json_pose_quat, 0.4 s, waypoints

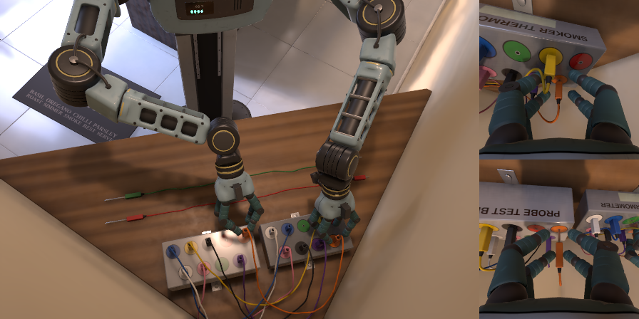R 634 -39 113, 69 7 -72, -9 100 0, 25, tips 19 -21 131, 19 20 131, -19 14 129, -19 -14 129. L 684 179 77, 47 7 -88, -18 98 -1, 27, tips 19 21 131, 19 -23 131, -19 -22 131, -19 23 131. Base. Camera 819 -126 906, -40 13 -91, 22 98 5
{"right": {"position": [0.634, -0.039, 0.113], "rotation": [0.375, -0.042, 0.926, 0.018], "gripper": 0.025, "thumb": [0.019, -0.021, 0.131], "index": [0.019, 0.020, 0.131], "middle": [-0.019, 0.014, 0.129], "ring": [-0.019, -0.014, 0.129]}, "left": {"position": [0.684, 0.179, 0.077], "rotation": [0.244, -0.088, 0.966, 0.015], "gripper": 0.027, "thumb": [0.019, 0.021, 0.131], "index": [0.019, -0.023, 0.131], "middle": [-0.019, -0.022, 0.131], "ring": [-0.019, 0.023, 0.131]}, "base": [0.000, 0.000, 0.000]}

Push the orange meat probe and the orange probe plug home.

{"right": {"position": [0.636, -0.038, 0.135], "rotation": [0.375, -0.044, 0.926, 0.020], "thumb": [0.019, -0.020, 0.131], "middle": [-0.019, 0.013, 0.129], "ring": [-0.019, -0.013, 0.129]}, "left": {"position": [0.686, 0.179, 0.091], "rotation": [0.241, -0.088, 0.966, 0.014], "index": [0.019, -0.021, 0.131], "ring": [-0.019, 0.022, 0.131]}, "base": [0.001, 0.000, -0.001]}
